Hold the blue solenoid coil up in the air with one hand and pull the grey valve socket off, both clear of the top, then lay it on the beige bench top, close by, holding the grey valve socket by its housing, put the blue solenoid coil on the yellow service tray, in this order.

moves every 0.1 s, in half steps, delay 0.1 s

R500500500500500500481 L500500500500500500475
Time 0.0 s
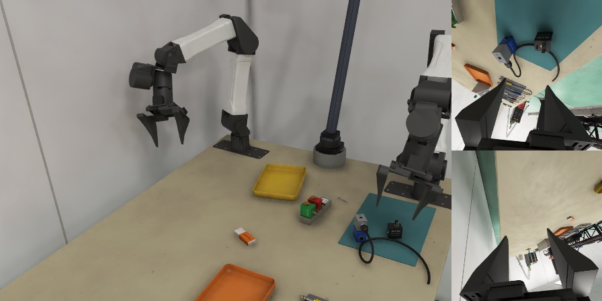C525 R451631541505581441597481482075 L585635451462580453588516456075

R514488488498496498500 L498498502502498498500
R533470467494488496500 L494494506504492496500
R559452445492478494500 L488492510506488494500
R577440429490470494500 L484490512506486494500
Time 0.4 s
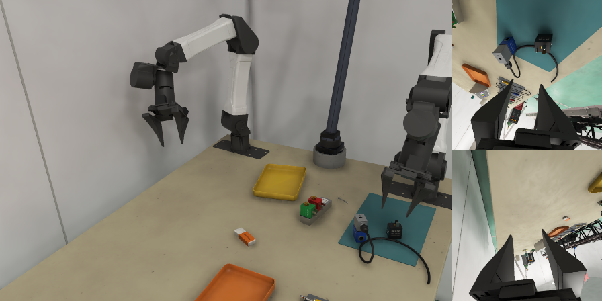C525 R455629537510580440597479488056 L584635452465581453590515459050

R589438421488466492500 L480490514508482492500
R593444421488464490500 L478490516510480490500
R597448416490464488500 L474490520512478490500
R601452412492462488500 L476492524512476488500
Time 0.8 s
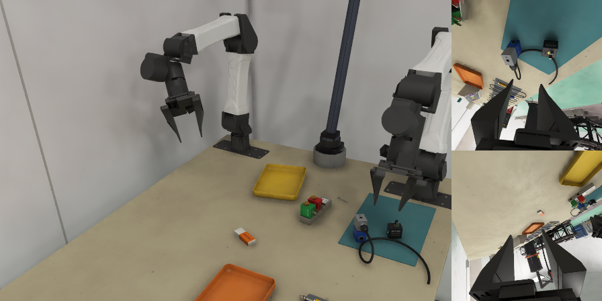C525 R471619522528574439596475513056 L580633455475585455595512470050

R603458410492462488500 L476496524512476488500
R603464412492462488500 L476498522512478488500
R603468410490460488500 L478498520510480490500
R605472408490460490500 L480498518510482490500
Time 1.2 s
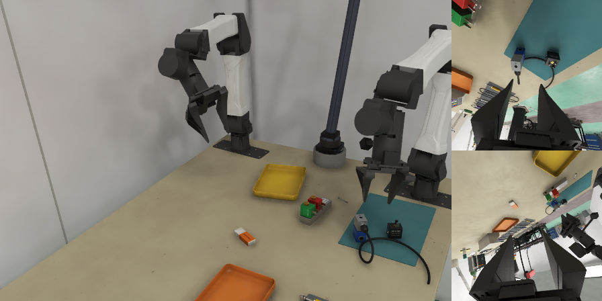C525 R491611506548569445587470539056 L575633460488590459599507486050

R605476406488460490500 L482500516508482492500
R605482406488460490500 L482502512506484492500
R593490413488464490500 L486502512506488492500
R581496425488468492500 L488502510506490494500
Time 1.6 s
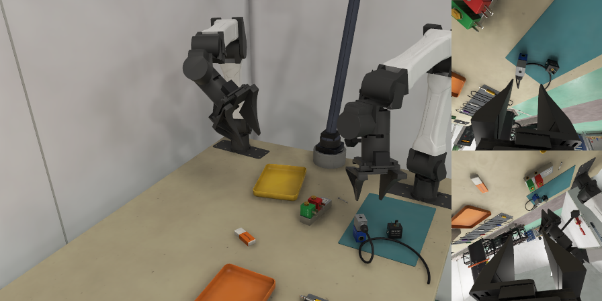C525 R510607488565562456572469563056 L571634463496593463600503498050

R567498441492472494500 L490502508504490494500
R553500457494478494500 L490500504502492494500
R538502473496486496500 L492500502502494496500
R520504490500492498500
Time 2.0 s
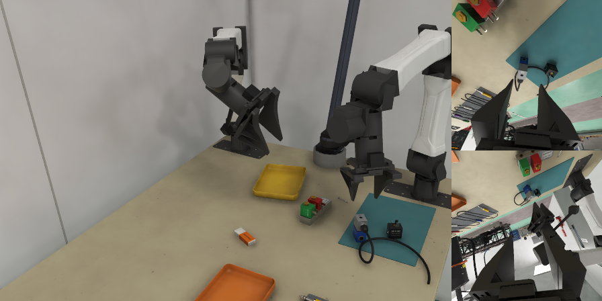C525 R522606478574557464560471575056 L569634464501594466600500503050

hold
R506502496
hold
hold
L498510492498500500500
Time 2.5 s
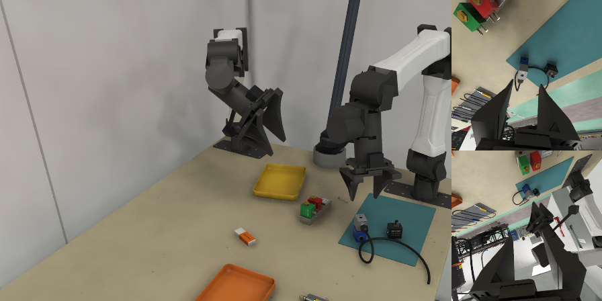C525 R523606477574557464559471576056 L569634464501594466600500504050

L496528480494502500500
L496548472490504500500
L498558472490504500500
L500554480
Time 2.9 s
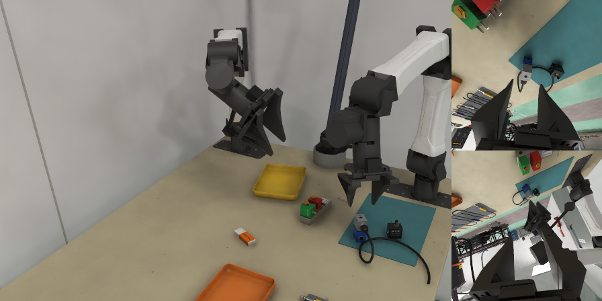C525 R523606477574557464559471576056 L568638461499593463600502502050

L502548490498500498488
L504540494
L506532498
L506522498
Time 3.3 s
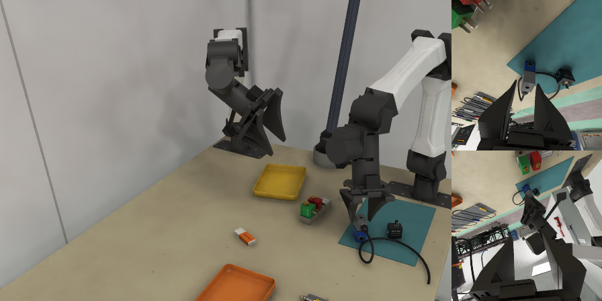C525 R523606477574557464559471576056 L567647459498592460600503502038

hold
hold
L504508496498500498462
hold
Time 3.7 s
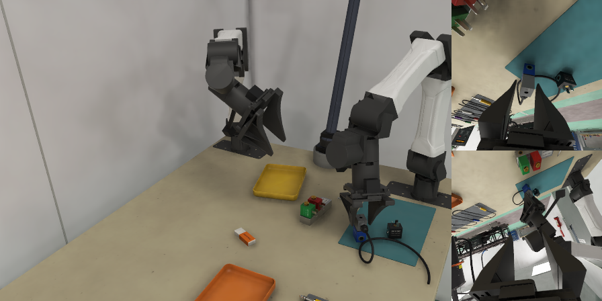C525 R523606477574557464559471576056 L568648460498592461600503502038

hold
L504506496500500498500
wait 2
L502480496
L500452496498500500500
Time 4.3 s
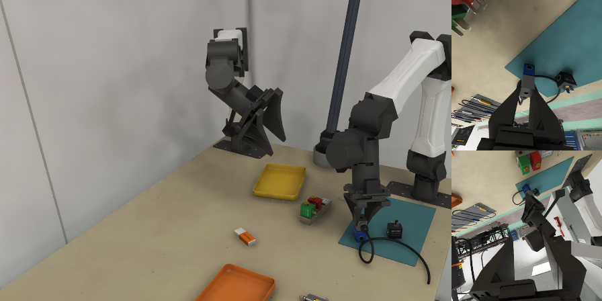C525 R523606477574557464559471576056 L568649459498592460600503502020

L496418498498500504500
L492392500500502510500
R514502502500496498500 L482382508506510522500
R522502504500494498500 L474388516515516534500
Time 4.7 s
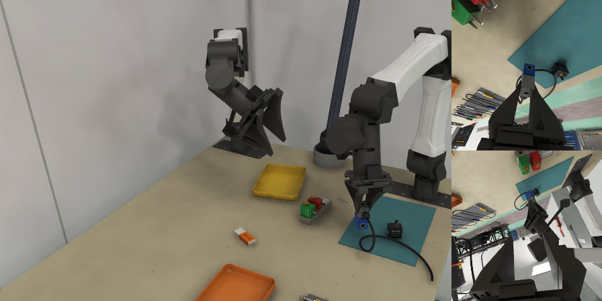C525 R523606477574557464559471576056 L568637460498592462600502501020

R530502506500492498500 L472406518521522542500
R534500509502490498500 L468422517523524546500
R538500509502490498500 L466434515523524548500
R538498507500490498500 L466440513523524550500
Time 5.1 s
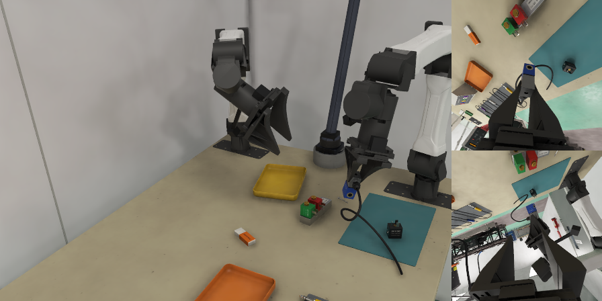C525 R527606478575557467556471578056 L562620463471593477596527490020

R538498505500492498500 L464448513523524550500
R534498503500492498500 L464458515523524548500
R530498502 L462466515525524548500
R524500500498494498500 L466476515527524544500
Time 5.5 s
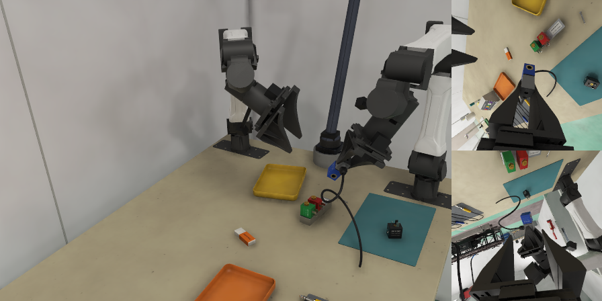C525 R533606480577557472551470581056 L556612467443582500581557484020

R520500498 L470484514527522540500
R516502498500496498500 L476486514523518534500
L486490508512510522500
R508502496
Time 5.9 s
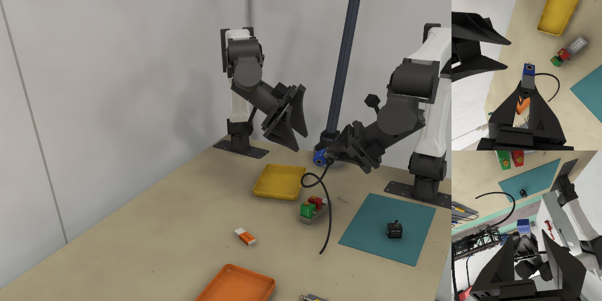C525 R537606481578557473549471582056 L551608470425563521561578485020

L496498500502502504500
hold
hold
hold
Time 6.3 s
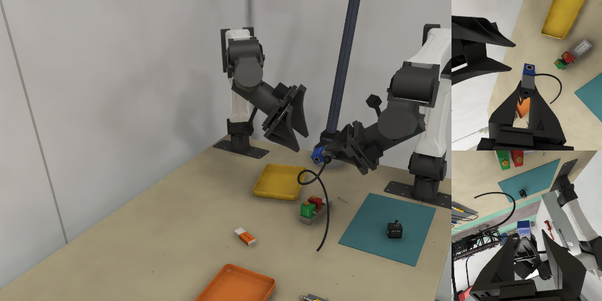C525 R537606481578557474549470582056 L550608470424560523559580486020

hold
hold
hold
hold
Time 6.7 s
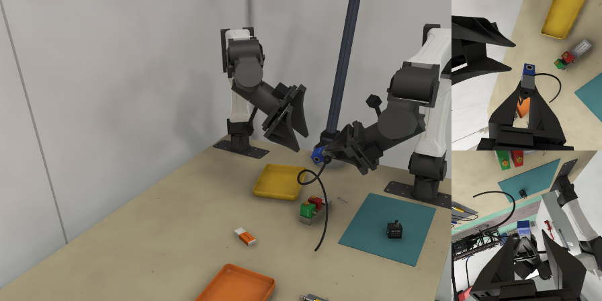C525 R537606481578557474549470582056 L550608470424560523559580486020

hold
hold
hold
hold
R516510488512502502500
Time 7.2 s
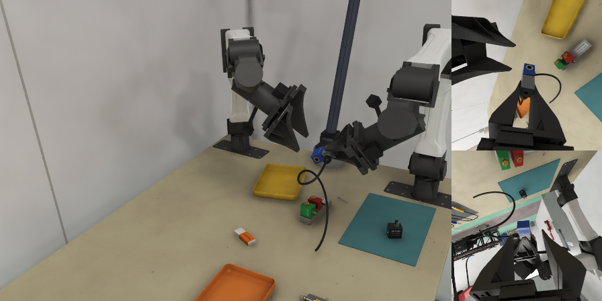C525 R537606481578557474549470582056 L550608470424560523559580486020

R526518478522506504500
R534526475522508504500
R534530481518506502500
R532528485
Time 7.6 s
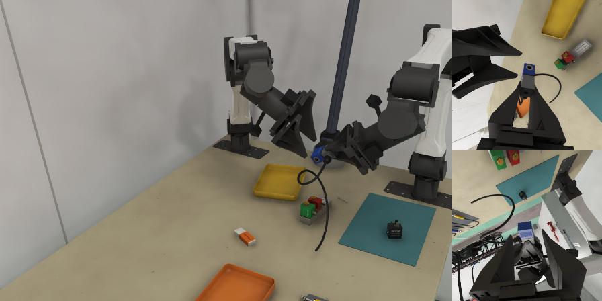C525 R541608477577560477552463577056 L550608470424560523559580486020

R528524486504502502489
R522520488
R518522490
hold
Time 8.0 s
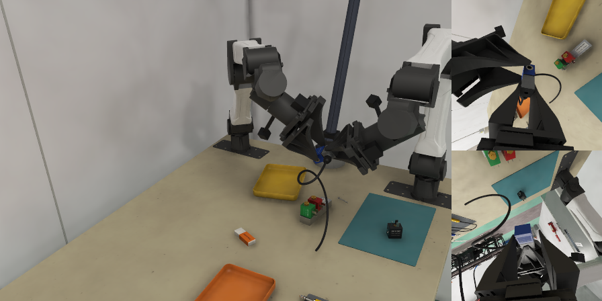C525 R546610475576560477553462576045 L550608470424560523559580486020

hold
hold
R502522496504500502460
R502522496504500502460
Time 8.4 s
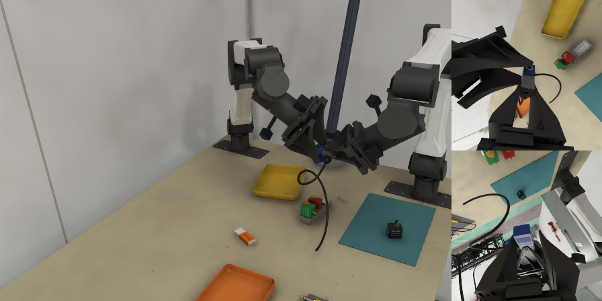C525 R547610475577560477553462576044 L550608470424560523559580486020

R504520498504500500465
hold
L496496496
hold
